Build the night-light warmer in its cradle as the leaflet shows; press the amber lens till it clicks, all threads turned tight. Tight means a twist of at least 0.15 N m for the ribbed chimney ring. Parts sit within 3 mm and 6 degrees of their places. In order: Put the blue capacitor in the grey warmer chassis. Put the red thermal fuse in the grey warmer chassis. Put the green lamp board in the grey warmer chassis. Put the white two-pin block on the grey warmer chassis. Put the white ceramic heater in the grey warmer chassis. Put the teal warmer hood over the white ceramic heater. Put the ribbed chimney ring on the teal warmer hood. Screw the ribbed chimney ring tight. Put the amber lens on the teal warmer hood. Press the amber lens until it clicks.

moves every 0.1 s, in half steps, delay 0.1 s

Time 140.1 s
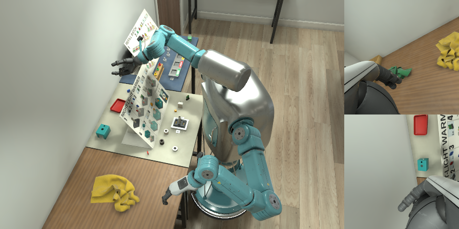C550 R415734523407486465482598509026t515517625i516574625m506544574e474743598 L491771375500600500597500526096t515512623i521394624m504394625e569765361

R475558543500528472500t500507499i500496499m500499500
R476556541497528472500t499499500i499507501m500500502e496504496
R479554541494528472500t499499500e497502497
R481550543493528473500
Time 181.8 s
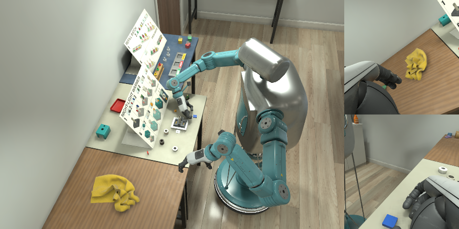C550 R511847540558581493488500401020t517522606i517571607m506544574e541799607 L508771406500600500600500501096t515512623i521394624m504394625e580766372

R513516498t500499500i500500501m500500501
R507510499t500501500i500498500m500500499
R504506499i500500501m500500501
R503504500i500498500
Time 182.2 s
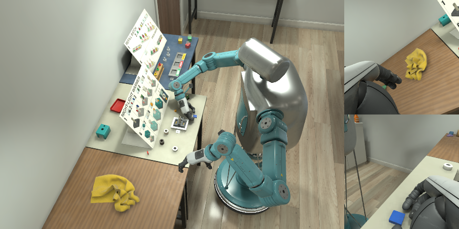C550 R513850540558581493488500401018t517523606i517570607m506543574e542801607 L508771406500600500600500501096t515512623i521394624m504394625e580766372

Ri500501500m500500501
hold
Ri500501500
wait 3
R499502499
hold
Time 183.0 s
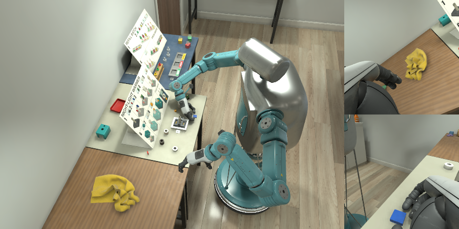C550 R514851540558581493488500401018t517524606i517570608m506543574e543801608 L508771406500600500600500501096t515512623i521394624m504394625e580766372

hold
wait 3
Rt501505500i501495500
hold
Ri500495500
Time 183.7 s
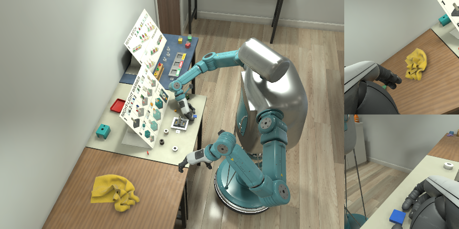C550 R513851539558581493488500401015t517526606i517568608m506543574e543801607 L508771406500600500600500501096t515512623i521394624m504394625e580766372

Ri500495500
Rt500501500i500495500
Rt500501500i501495500
Rt500503500i501495500
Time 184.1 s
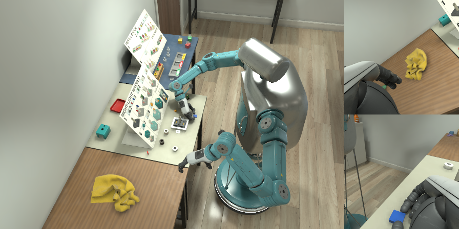C550 R513851539558581493488500401008t518529606i518562608m506543574e543801607 L508771406500600500600500501096t515512623i521394624m504394625e580766372

Rt500504500i501495500
Rt500500499i500499499
R501502501t500502498i500497498m500500498
Rt500503498m500500497
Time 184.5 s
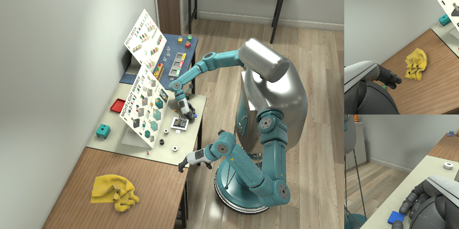C550 R513851539558581493488500401007t518530607i518560609m506543574e543801607 L508771406500600500600500501096t515512623i521394624m504394625e580766372

Rt500504498i500496498
Rm500500497
Rt500503498i501495498m500500497
Rm500500497
hold
Rm500500497
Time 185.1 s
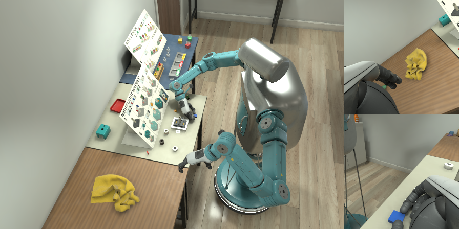C550 R514851540558581493488500401007t518531607i518561608m506544569e543801607 L508771406500600500600500501096t515512623i521394624m504394625e580766372

hold
hold
Rm500501498
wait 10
R500488500500500503500
R501478499500498508500
